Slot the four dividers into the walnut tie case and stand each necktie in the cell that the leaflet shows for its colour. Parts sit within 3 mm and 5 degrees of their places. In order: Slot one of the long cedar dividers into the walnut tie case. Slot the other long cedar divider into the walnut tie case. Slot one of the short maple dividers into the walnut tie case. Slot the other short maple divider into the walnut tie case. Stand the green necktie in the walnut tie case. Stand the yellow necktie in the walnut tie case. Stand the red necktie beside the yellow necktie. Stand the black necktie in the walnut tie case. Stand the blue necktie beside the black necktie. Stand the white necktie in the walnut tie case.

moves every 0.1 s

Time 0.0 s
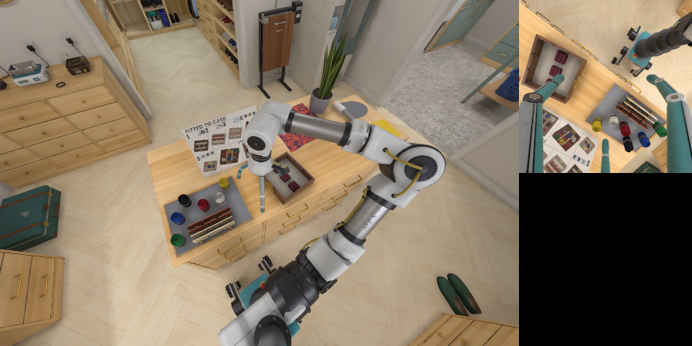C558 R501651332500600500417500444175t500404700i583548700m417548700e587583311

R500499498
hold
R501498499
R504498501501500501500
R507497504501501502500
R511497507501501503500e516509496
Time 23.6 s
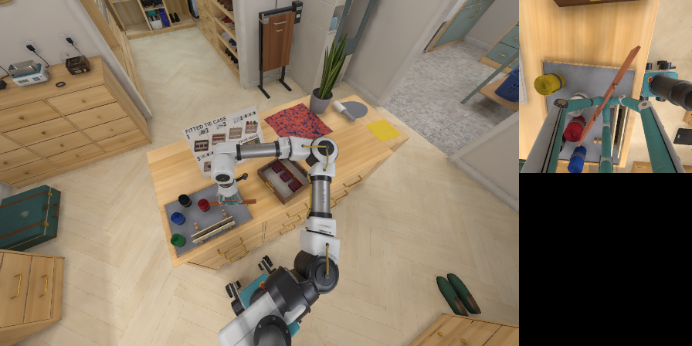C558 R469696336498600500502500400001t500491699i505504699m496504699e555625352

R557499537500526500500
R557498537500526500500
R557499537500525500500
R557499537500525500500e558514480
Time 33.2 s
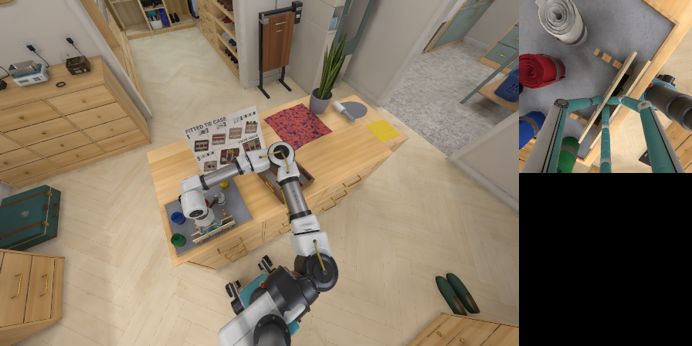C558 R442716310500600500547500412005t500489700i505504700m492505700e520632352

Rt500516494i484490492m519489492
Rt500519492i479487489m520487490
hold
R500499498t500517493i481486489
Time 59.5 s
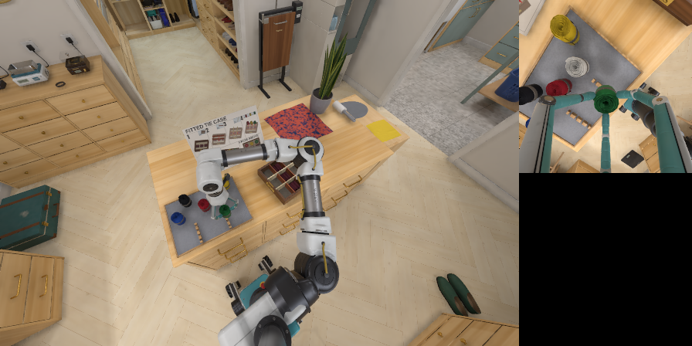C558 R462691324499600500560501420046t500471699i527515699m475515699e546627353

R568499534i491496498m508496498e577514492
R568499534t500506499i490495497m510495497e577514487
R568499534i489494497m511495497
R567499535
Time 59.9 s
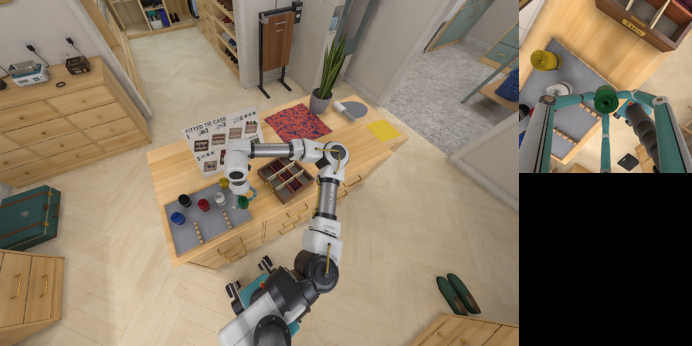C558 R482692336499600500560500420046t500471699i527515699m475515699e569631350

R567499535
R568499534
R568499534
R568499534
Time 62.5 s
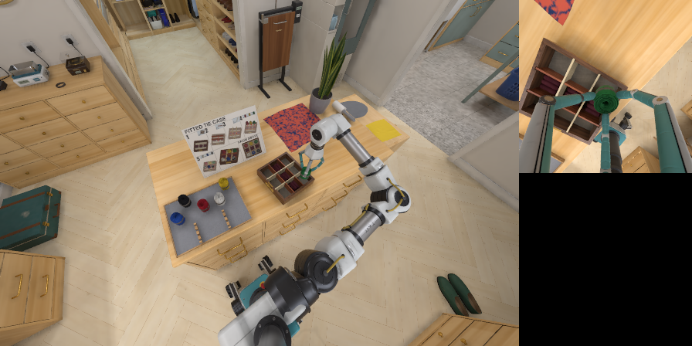C558 R561695378500600500560500420045t500472698i527515699m475514698e619650317

R499519498
R500525498
R500527498
R500524498
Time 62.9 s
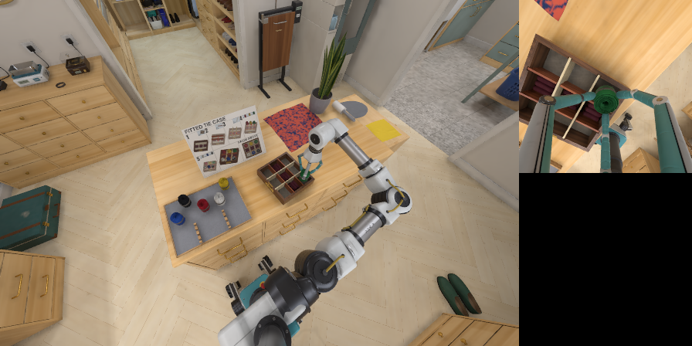C558 R561702378500600500560500420045t500472698i527515699m475514698e620651315

R500519499
R499513499t500507499m513494497
R500509498
R499505498t500505499i490495498m510496498
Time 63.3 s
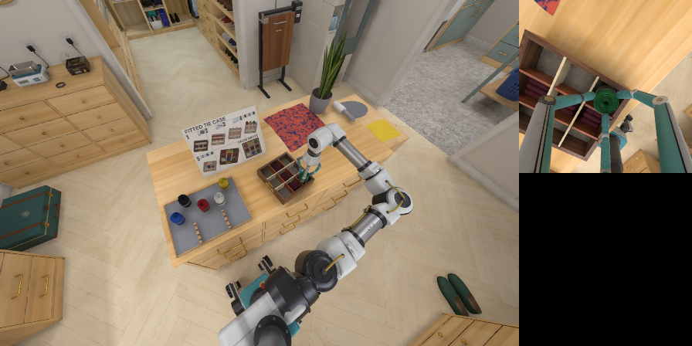C558 R561708378500600500560500420045t500472699i527515699m475514698e621651314

Rt500502499i497498499m503499499
R499501498t500499500i501500500m499500500
Rt500499500i501501500m499500500
Rt500498500i501501500m499501500
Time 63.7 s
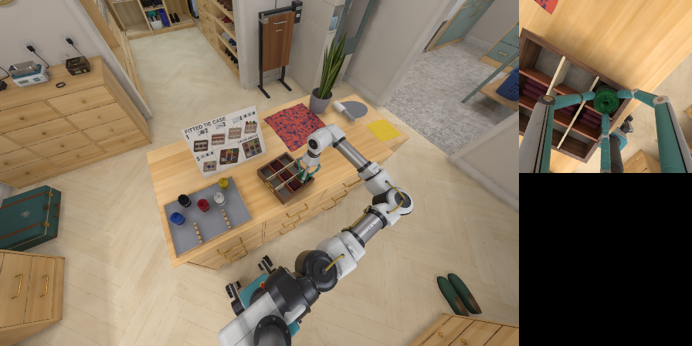C558 R561709378500600500560500420050t500469699i529516699m473515698e621651314

R500499499t500498500i502501500m498501500
Rt500494500i505503500m494503500
Rt500494500m494503500
Rt500495501i503502501m495503501
R499497498t500497501i502501501m497502501
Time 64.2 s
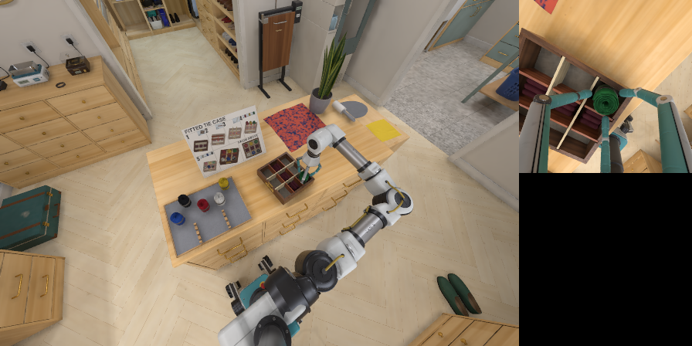C558 R561709378500600500560500420063t500462699i533519699m467519699e621651314

R499491498t500497501i501501501
R499483498t500498500i501501500m499501500
R497476498
R493474498
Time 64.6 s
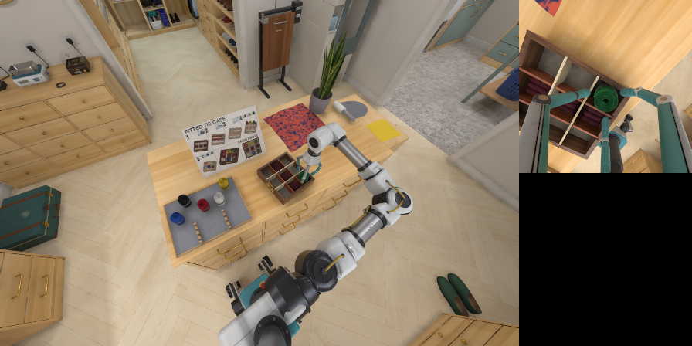C558 R560706378500600500560500420067t500460699i535520700m466520699e621651315

R480478497
R465483496
R448489495
R436492494
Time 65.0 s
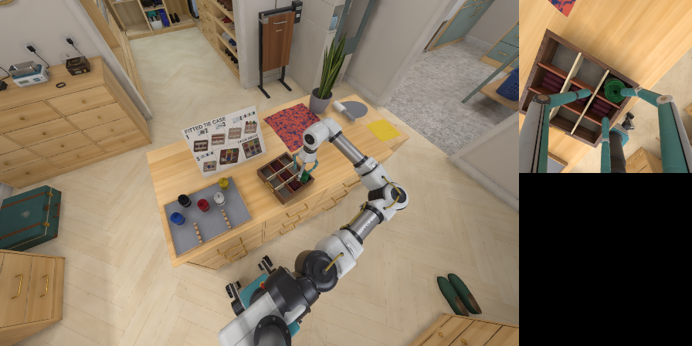C558 R554700378500600500560500420068t500460699i535520700m465520699e616649320

R429495493
R427496493e462489539
R426497492e458488538
R426497492
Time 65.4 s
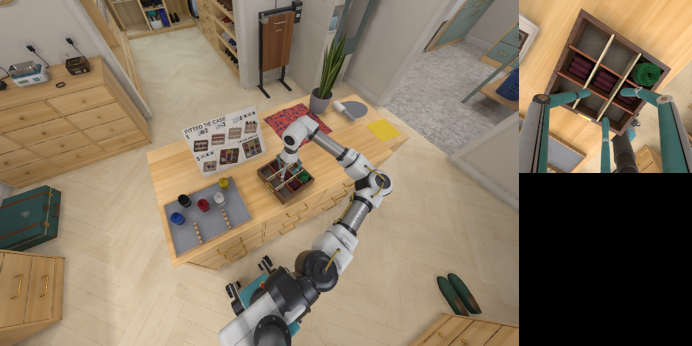C558 R531699376500600500560500420068t500460699i535520700m465520699e605646332

R425498492
R425498493
R425499492
R425498492
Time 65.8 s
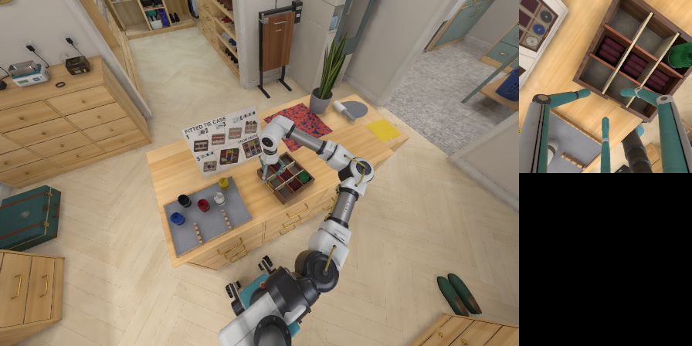C558 R508699374501600500560500420068t500460699i535520700m465520699e589643343

R425499492
R425499492e440491523
R426500492
R426499492
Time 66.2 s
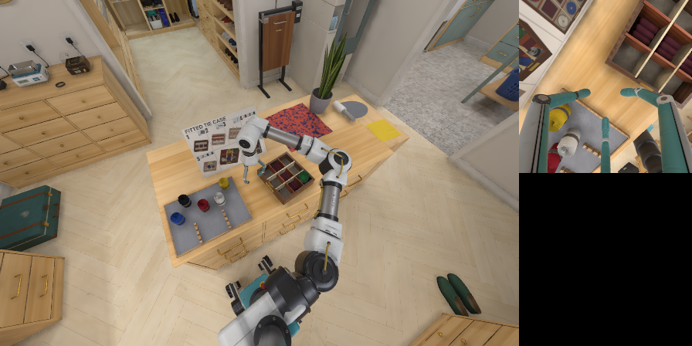C558 R485699372500600500560499420068t500460699i535520700m465520699e570640351

R426500492
R426501492
R431503493
R439504493
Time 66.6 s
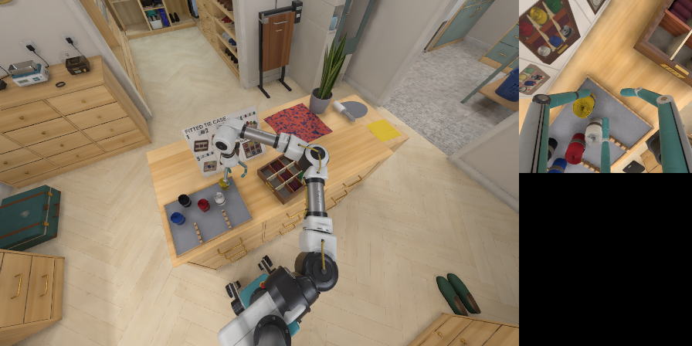C558 R463700370501600500560499420068t500460699i535520700m465520699e550639355

R454505494
R468505495
R481505497
R490504498
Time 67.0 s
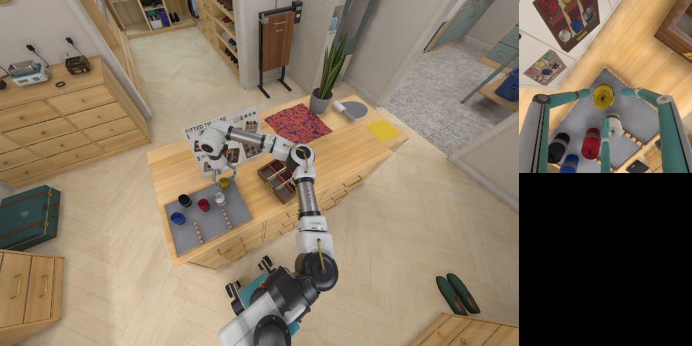C558 R451702369500600500560500420068t500460699i535520700m465520699e539640355

R495502499
hold
hold
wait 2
R500503498
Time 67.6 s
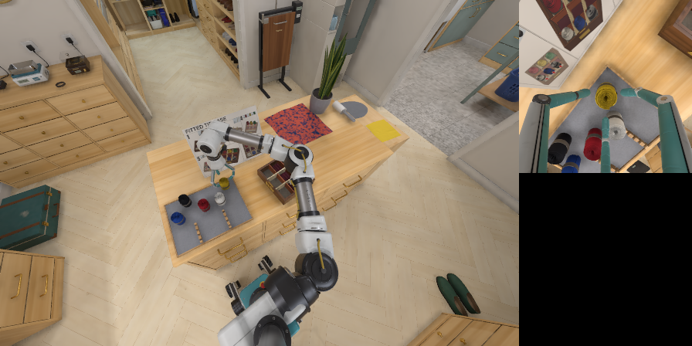C558 R450703369500600500560500420068t500460699i535520700m465520699e538640355

R500508498
R501513498
R500516499t500503500i497499500m502499500
R500515499t500508500i493496500m507496500
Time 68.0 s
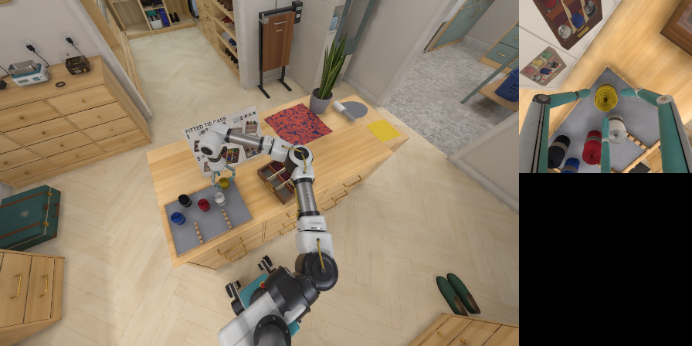C558 R450706369500600500560500420067t500460699i535520700m466520699e538642356

R500512499t500502500i497498500m503498500
R500508498t500507499i490494498m510494498
R500504498t500504500i497498500m503498500
R500502498t500504500i501500500m502499500
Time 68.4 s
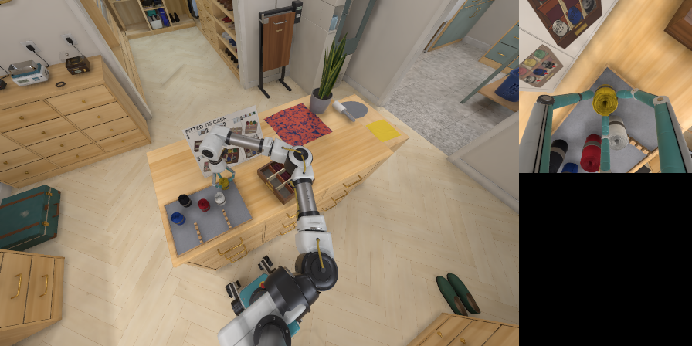C558 R450709369500600500560500420051t500468699i528516699m472516699e538643356

Rt500503499i493497499m506497499
Rt500510497i484491496m514492496
Rt500515496i477487493m521488494
Ri479488494
hold
R499498499
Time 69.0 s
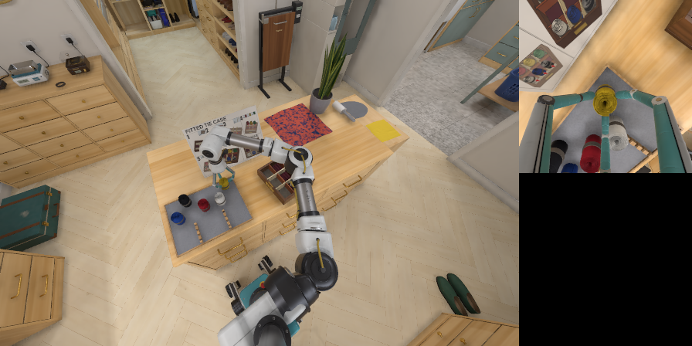C558 R450710369500600500560500420046t500470698i526514699m474515698e538643356

R499492499i481490494
R500483499
R501473499
R504466499
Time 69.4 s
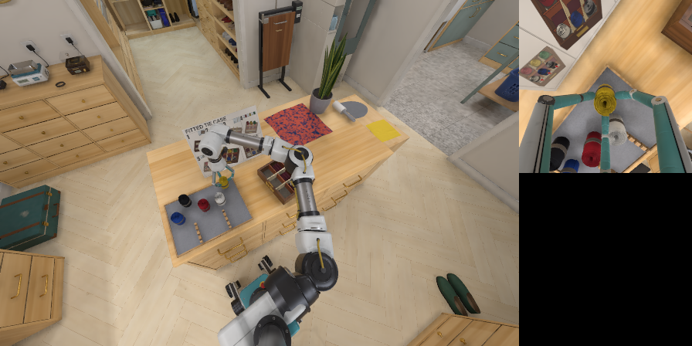C558 R450705369500600500560500420045t500471698i525513698m474514698e538642356

R512465501i483492495
R522468504
R537473508t500511498i483493496m519490495e533488498
R549478510
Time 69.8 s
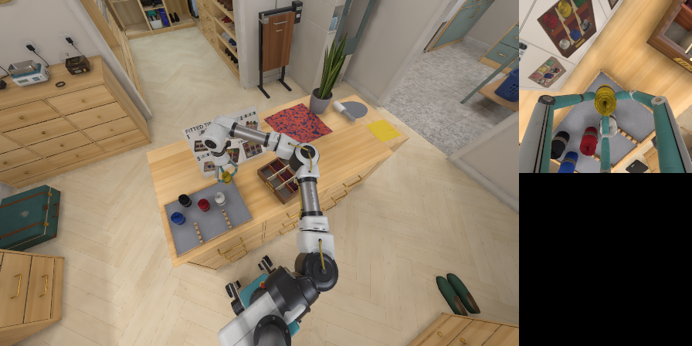C558 R458696371500600500560500420044t500471698i524514698m475514699e543638355

R560483512
R566487514t500509498i485493496m516491495
R569491515t500507498i487494496m514492496
R571494515t500506499i488495497m513493497
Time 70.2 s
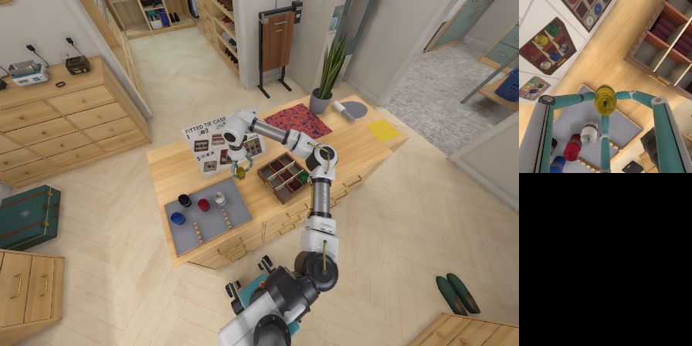C558 R477693376499600500560501420044t500471698i524514698m474514699e559637354

R572496515i489495497
R572497515t500508499i487494497m515492496
R572498515
R572498515i488495497m514493496
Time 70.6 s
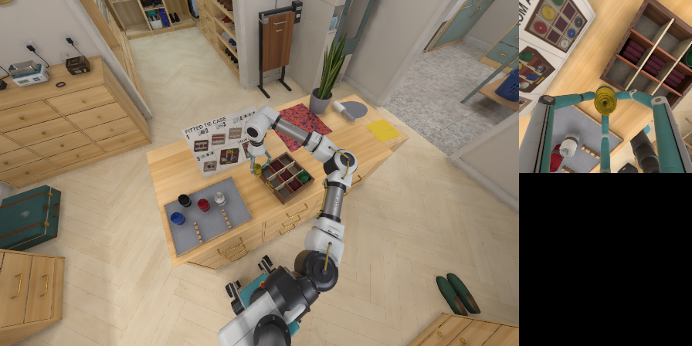C558 R499692381499600500560501420045t500471699i524514699m474514699e577640349

R572499515t500507499i489495497m513494497
R572499515t500505499i490496498m511494497
R572500515i491496498m510495498
R572500515t500504499i492497498m509496498
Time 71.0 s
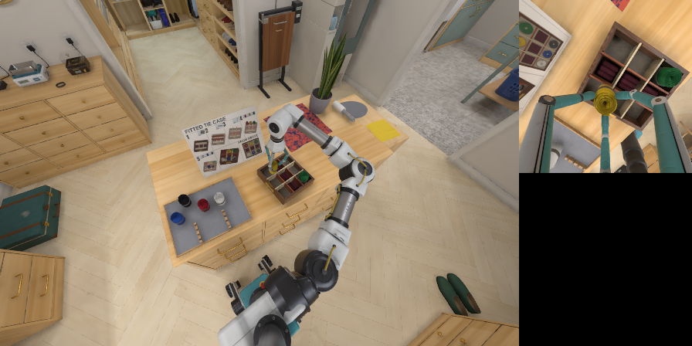C558 R521692387499600500560500420046t500470699i525515699m474514699e592643341

R571501515i493497498
R569502515t500504499
R562503513t500505499i491495498m511495497
R552505511t500506499i489494497m512494497
